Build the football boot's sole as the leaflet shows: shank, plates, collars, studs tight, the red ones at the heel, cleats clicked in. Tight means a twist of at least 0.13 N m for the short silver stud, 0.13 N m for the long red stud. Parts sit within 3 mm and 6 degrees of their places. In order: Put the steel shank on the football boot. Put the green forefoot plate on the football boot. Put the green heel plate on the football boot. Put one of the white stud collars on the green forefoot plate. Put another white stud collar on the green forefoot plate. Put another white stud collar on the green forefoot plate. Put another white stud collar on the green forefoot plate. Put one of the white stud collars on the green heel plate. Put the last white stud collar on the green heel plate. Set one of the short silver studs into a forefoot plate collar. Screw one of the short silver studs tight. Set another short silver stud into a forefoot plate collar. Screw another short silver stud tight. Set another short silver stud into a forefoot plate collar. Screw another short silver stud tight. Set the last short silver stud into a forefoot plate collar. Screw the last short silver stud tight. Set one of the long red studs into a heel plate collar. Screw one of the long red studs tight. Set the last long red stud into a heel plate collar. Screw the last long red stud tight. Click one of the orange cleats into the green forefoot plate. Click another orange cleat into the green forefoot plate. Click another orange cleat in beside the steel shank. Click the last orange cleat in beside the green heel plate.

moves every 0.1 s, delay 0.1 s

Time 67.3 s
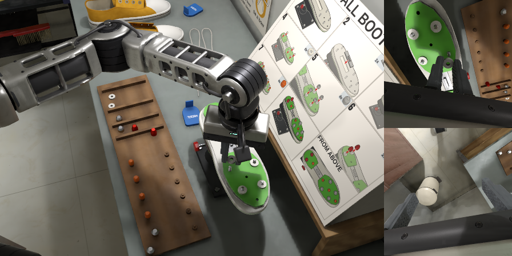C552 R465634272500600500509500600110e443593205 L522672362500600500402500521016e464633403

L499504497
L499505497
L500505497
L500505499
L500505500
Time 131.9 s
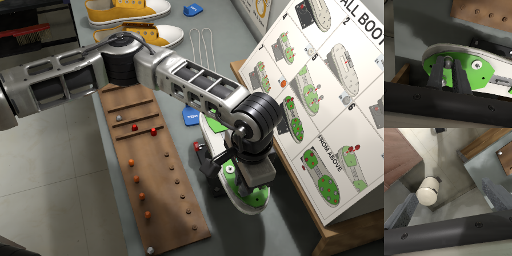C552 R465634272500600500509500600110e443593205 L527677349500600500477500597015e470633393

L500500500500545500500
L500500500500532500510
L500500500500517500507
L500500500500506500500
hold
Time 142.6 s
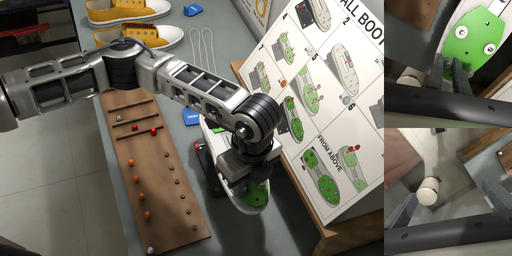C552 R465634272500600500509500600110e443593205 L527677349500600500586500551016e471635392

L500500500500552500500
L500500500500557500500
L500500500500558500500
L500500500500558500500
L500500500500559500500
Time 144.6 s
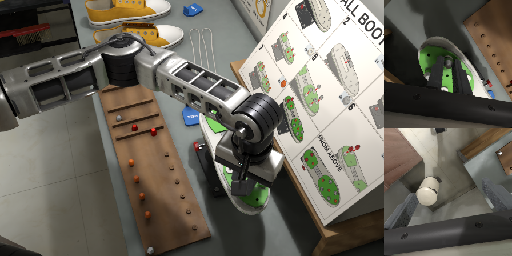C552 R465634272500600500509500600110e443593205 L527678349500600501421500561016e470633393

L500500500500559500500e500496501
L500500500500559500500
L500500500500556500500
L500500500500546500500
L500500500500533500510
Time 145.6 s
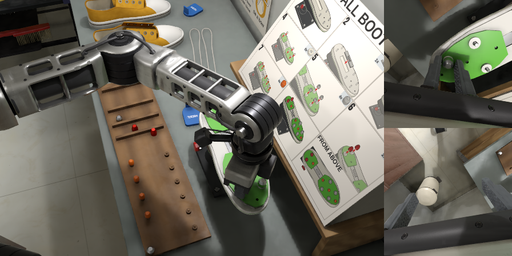C552 R465634272500600500509500600110e443593205 L527678349500600500541500591023e470632393

L500500500500448500500
L500500500500443500500
L500501500500442500500
L500501500500441500500
L500500500500441500500
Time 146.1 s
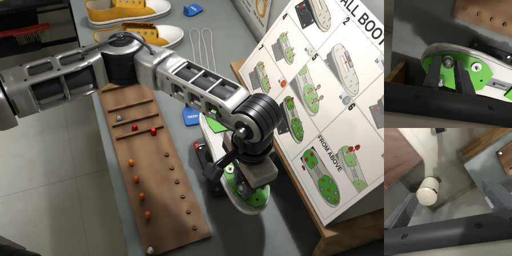C552 R465634272500600500509500600110e443593205 L527678349500600500449500586023e470633393

L500500500500442500500
L500500500500442500500
L500500500500441500500
L500500500500441500500
L500500500500442500500e499497502
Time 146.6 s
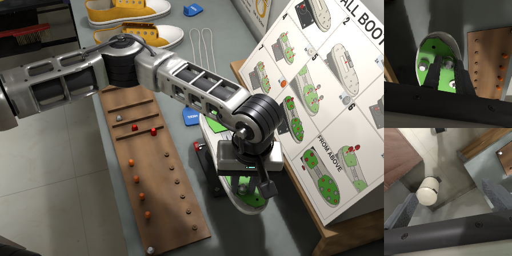C552 R465634272500600500509500600110e443593205 L527678349500600500400500490023e471633392

L500500500500442499500
L500499500500441499500
L500500500500442500500
L500500500500442500500
L500500500500441500500
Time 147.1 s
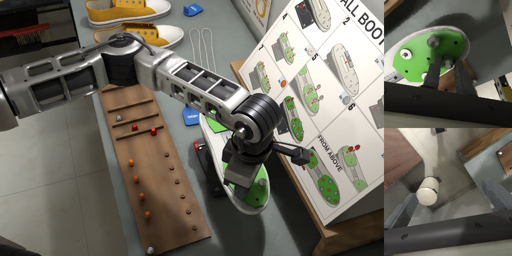C552 R465634272500600500509500600110e443593205 L527678349500600500465500406023e470633393

L499500500500441500500
L500500500500442500500
L500500500500442500500
L500500500500442500500
L500500500500442500500
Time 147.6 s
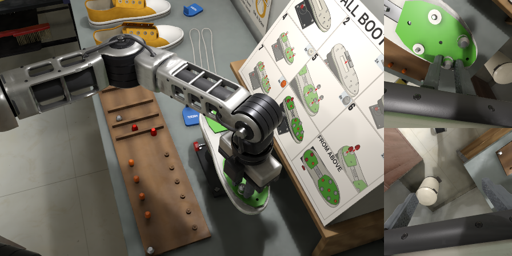C552 R465634272500600500509500600110e443593205 L527678349500600500569500428023e471634392

L500500500500441500500
L500500500500441500500
L500500500500444500500
L500500500500454500500
L500500500500467500486
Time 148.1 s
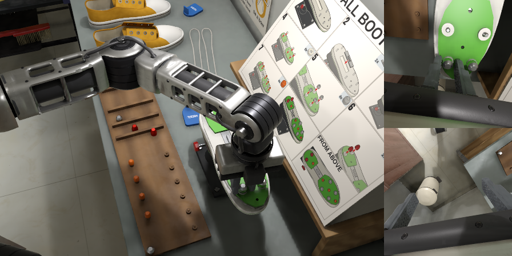C552 R465634272500600500509500600110e443593205 L527678349500600500595500530023e471635392

L500500500500483500500
L500500500500495500500
hold
hold
L500500500500500500500
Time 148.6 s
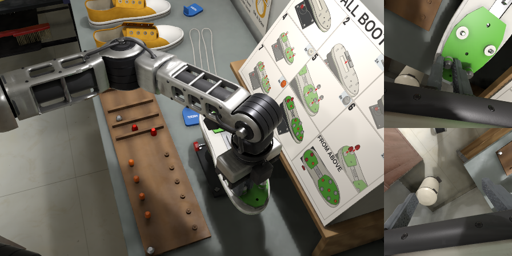C552 R465634272500600500509500600110e443593205 L527678349500600500582500558016e471635392

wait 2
L500500500500512500500
L500500500500527500500
L500500500500542500500
L500500500500552500500
L500500500500557500500
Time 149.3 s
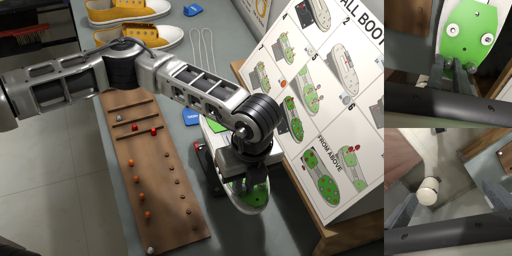C552 R465634272500600500509500600110e443593205 L527678349500600500597500523016e471635392

L500500500500558500500
L500500500500559500500
L500500500500559500500
L500500500500558500500
L500500500500558500500
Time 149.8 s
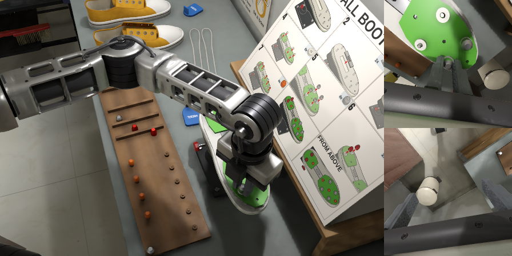C552 R465634272500600500509500600110e443593205 L527678349500600500564500423016e470634393

L500500500500559500500
L500500500500559500500
L500500500500558500500
L500500500500558500500
L500500500500558500500
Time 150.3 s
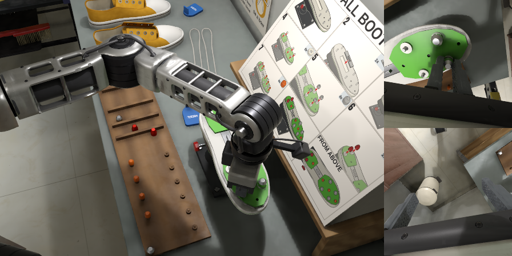C552 R465634272500600500509500600110e443593205 L527678349500600500459500409016e470634393

L500500500500559500500
L500500500500559500500
L500500500500558500500
L500500500500558500500
L500500500500559500500
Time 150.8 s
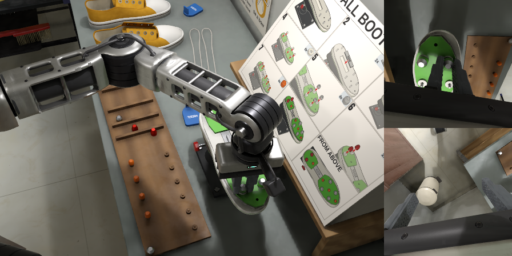C552 R465634272500600500509500600110e443593205 L527678349500600500400500498016e470633393

L500500500500559500500
L500500500500558500500
L500500500500558500500
L500500500500558500500e500496501
L500500500500559500500
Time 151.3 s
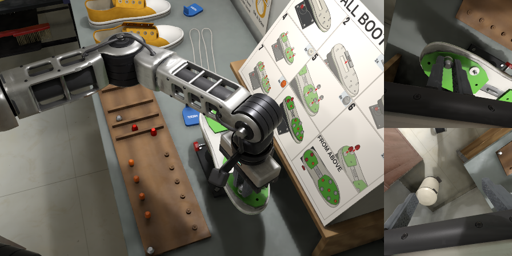C552 R465634272500600500509500600110e443593205 L527678349500600500454500589016e470633393

L500500500500557500500
L500500500500546500500
L500500500500533500510
L500500500500518500507
hold
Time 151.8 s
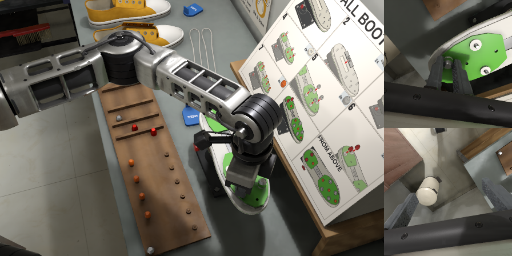C552 R465634272500600500509500600110e443593205 L527678349500600500544500590026e470632393

hold
L500500500500497500500
L500500500500487500500
L500500500500474500500
L500500500500459500500
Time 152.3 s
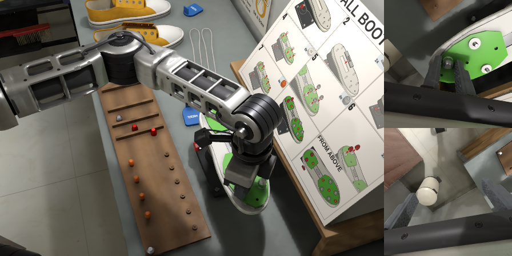C552 R465634272500600500509500600110e443593205 L527678349500600500540500591023e470632393

L500500500500448500500
L500501500500443500500
L500501500500442500500
L500500500500442500500
L500500500500441500500
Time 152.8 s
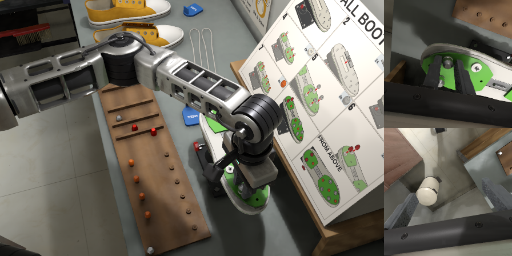C552 R465634272500600500509500600110e443593205 L527678349500600500448500586023e470633393

L500500499500441500500
L500500500500442500500
L500500500500442500500
L500500500500441500500
L500500500500441500500e500497501
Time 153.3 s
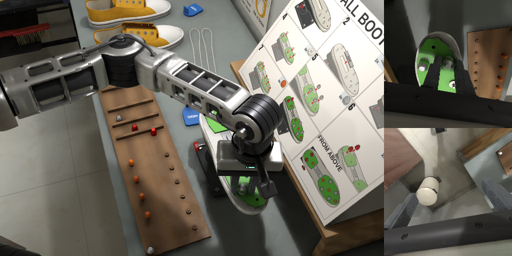C552 R465634272500600500509500600110e443593205 L527678349500600500400500491023e471634392

L500500500500442500500
L500499500500442499500
L500500500500442500500
L500500500500441500500
L500500500500441500500
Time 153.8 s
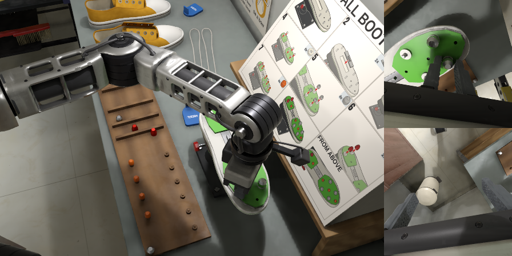C552 R465634272500600500509500600110e443593205 L527678349500600500465500406023e470633393

L500500500500442500500
L500500500500442500500
L500500500500442500500
L500500500500442500500
L500500500500441500500
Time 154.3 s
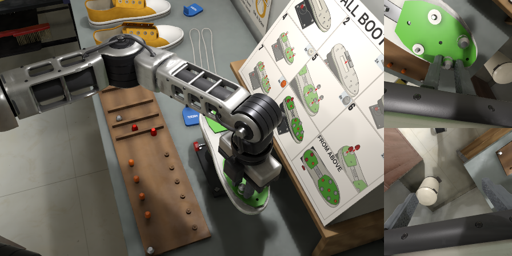C552 R465634272500600500509500600110e443593205 L527678349500600500569500428023e470634393

L500500500500441500500
L499500500500442501500
L500500500500444501500
L500500500500454500500
L500500500500467500486
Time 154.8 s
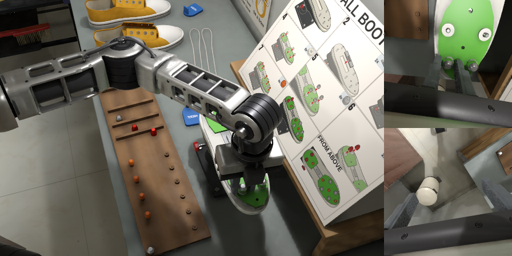C552 R465634272500600500509500600110e443593205 L527678349500600500595500530023e471635392

L500500500500482500500
hold
hold
hold
hold
L500500500500512500500
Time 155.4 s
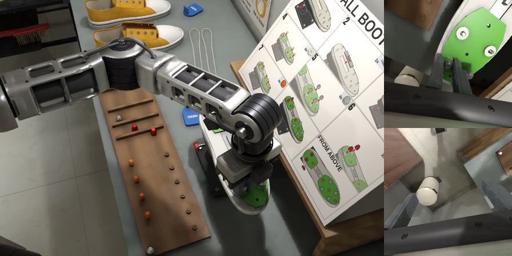C552 R465634272500600500509500600110e443593205 L527678349500600500581500558015e471635392

L500500500500527500500
L500500500500541500500
L500500500500552500500
L500500500500557500500
L500501500500558500500
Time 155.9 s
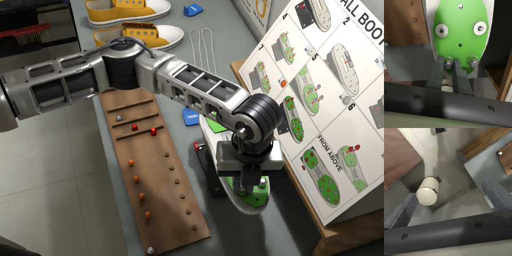C552 R465634272500600500509500600110e443593205 L527678349500600500600500492015e471635392

L500500500500558500500
L500500500500558500500
L500500500500558500500
L500500500500558500500
L500500500500558500500
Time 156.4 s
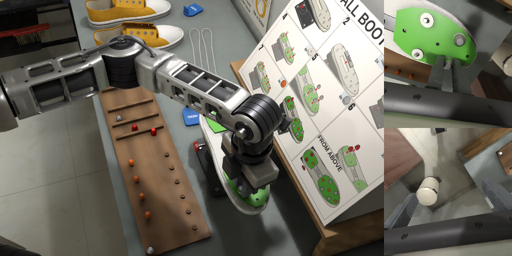C552 R465634272500600500509500600110e443593205 L527678349500600500537500407015e471634392

L500501500500558500500
L500501500500558500500
L500501500500558500500
L500500500500558500500
L500500500500558500500
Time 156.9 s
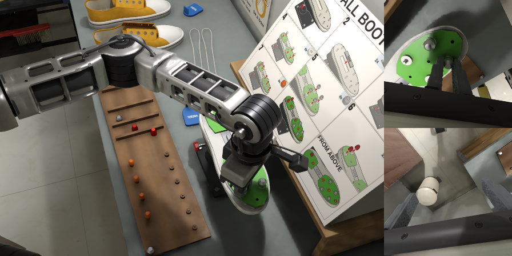C552 R465634272500600500509500600110e443593205 L527678349500600500433500426015e470634393

L500500500500558500500
L500500500500558500500
L500500500500558500500
L500500500500558500500
L500500500500558500500
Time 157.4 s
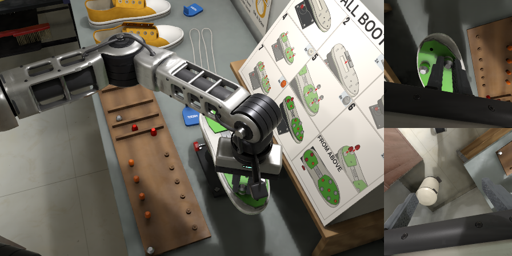C552 R465634272500600500509500600110e443593205 L527678349500600500404500527015e470633393

L500500500500558500500
L500500500500558500500
L500500500500559500500
L500500500501559500500e501495500
L500500500501556500500
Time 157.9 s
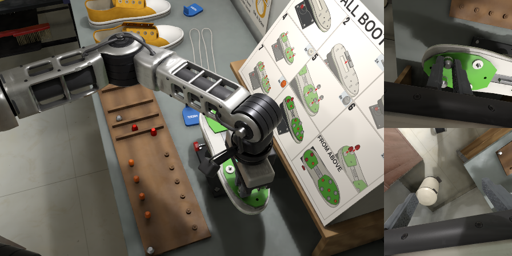C552 R465634272500600500509500600110e443593205 L527678349500600500482500598016e470633393

L500500500500546500500
L500500500500534500500
L500500500500518500500
L500500500500506500500
hold
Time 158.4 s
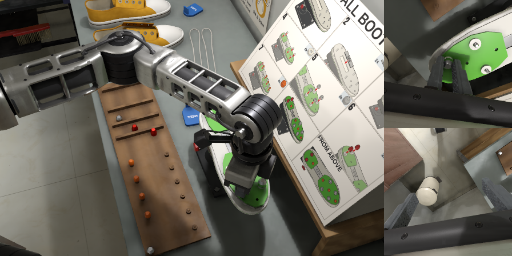C552 R465634272500600500509500600110e443593205 L527678349500600500543500590016e470632393

hold
L500500500500500500510
L500500500500500500509
L500498500
L498489499500498500500
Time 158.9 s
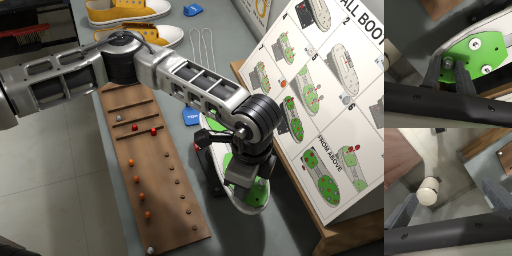C552 R465634272500600500509500600110e443593205 L527678349500600500543500590025e470632393

L494480498500495500500
L480485493500485500500
L467497489500474500500
L463506488500469500500
L465512488500468501500
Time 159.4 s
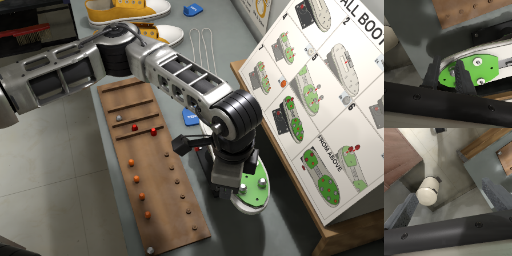C552 R465634272500600500509500600110e443593205 L516673345501600500516500599025e468630396

L467516488500467501500
L469517489499467500500
L470518490499468500500
L472519490500468501500
L473521491500468501500
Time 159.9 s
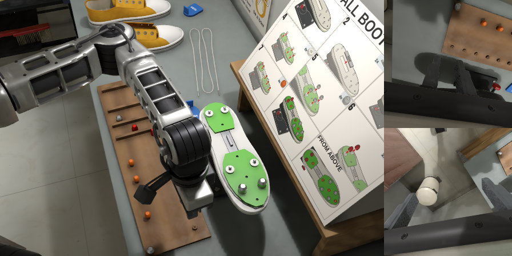C552 R465634272500600500509500600110e443593205 L499682339501600500456500590025e465635402

L473522491500468500500
L473525491500467500500e498509501
L475527491499467500500
L477531492499468500500
L480535494500471501500
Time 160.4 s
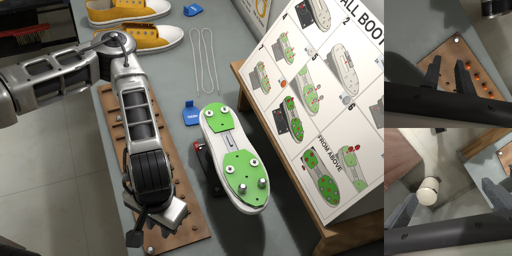C552 R465634272500600500509500600110e443593205 L484695334501600500412501547025e463640403

L487531496500481501500
L494524498500491500500
L498513499
hold
hold
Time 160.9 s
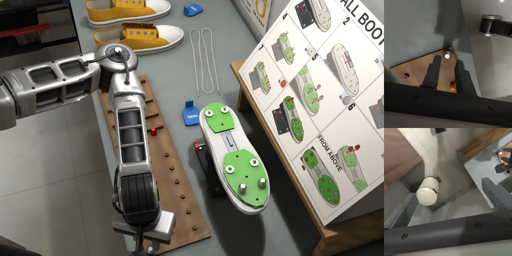C552 R465634272500600500509500600110e443593205 L479708333500600500403500524025e462648402

L501508500
L501515500
L500517500
L501515500
L500511500
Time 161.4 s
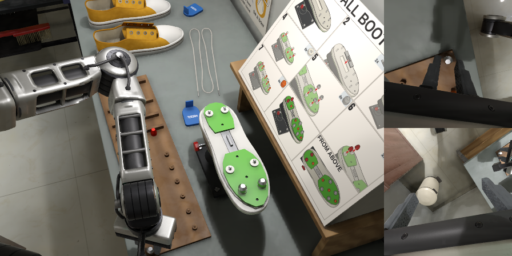C552 R465634272500600500509500600110e443593205 L480714332500600500403500524025e462650402

L500507500
L500504500
hold
hold
hold
L500500500500500500475
